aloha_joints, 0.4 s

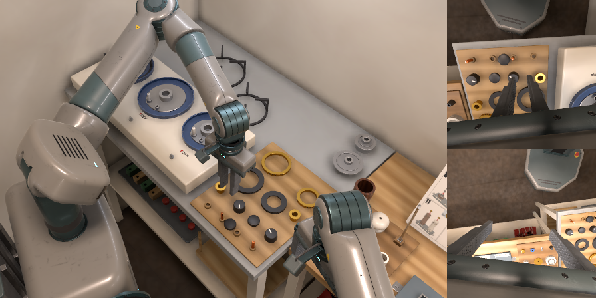R joints 124 54 -91 124 -59 100 -107, 432 -262 274, 0 0 -100, 0 100 0, 128. L joints 116 34 -109 130 -76 74 -69, 447 133 105, 0 1 -100, -36 93 1, 25. Torso joints 647. Base. Camera 108 -522 1135, 28 58 -77, 90 -44 0
[2.017, 0.597, -1.909, 2.261, -1.330, 1.299, -1.202, 0.20, 2.162, 0.939, -1.589, 2.157, -1.022, 1.753, -1.876, 1.00, 0.647, 0.000, 0.000, 0.000]

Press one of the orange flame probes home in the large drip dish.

[1.945, 0.278, -1.863, 2.120, -1.353, 1.237, -1.092, 0.20, 2.163, 0.940, -1.588, 2.158, -1.021, 1.752, -1.876, 1.00, 0.646, 0.000, 0.000, 0.000]
